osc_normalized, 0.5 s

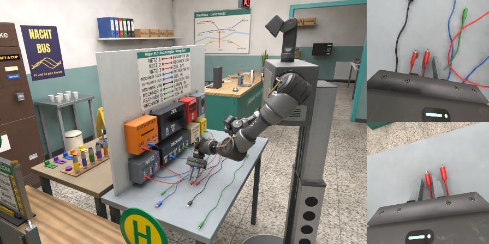R 273 -607 865, -20 -57 -80, -94 33 0, 24. L 514 80 866, 20 58 -79, 94 -33 -1, 24. Base. Camera 325 1295 1622, 18 -93 -32, -98 -18 -3

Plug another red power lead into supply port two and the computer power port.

[-0.002, 0.000, -0.054, -0.001, 0.000, -0.008, 0.57, 0.000, 0.002, -0.057, -0.005, 0.002, 0.001, 0.56, 0.000, 0.000, 0.000]
